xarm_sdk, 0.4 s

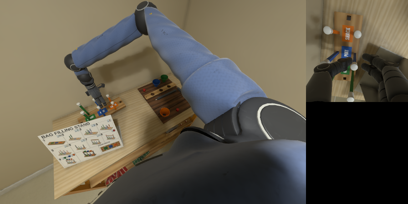R 756 61 203, -3 2 -100, -98 -18 2, 25, tips 0 -24 176, 15 24 178, -15 23 178. Base. Head -31 53. Camera 123 -39 868, 51 -31 -80, -52 -85 0
arm.set_servo_cartesian([755.9, 61.3, 203.1, 178.7, 1.5, -79.9])
arm.set_gripper_position(138)
arm.move_thumb(0.0, -23.9, 176.2)
arm.move_index(15.2, 23.5, 177.8)
arm.move_middle(-15.2, 23.0, 177.7)
base.move(0.0, 0.0, 0.0)
head.move(-31.4, 52.9)

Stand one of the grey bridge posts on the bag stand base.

arm.set_servo_cartesian([739.9, -63.1, 196.2, 176.9, 2.4, -68.3])
arm.set_gripper_position(135)
arm.move_thumb(0.0, -24.4, 176.6)
arm.move_index(15.2, 22.5, 178.5)
arm.move_middle(-15.2, 23.0, 178.1)
base.move(0.0, 0.1, 0.0)
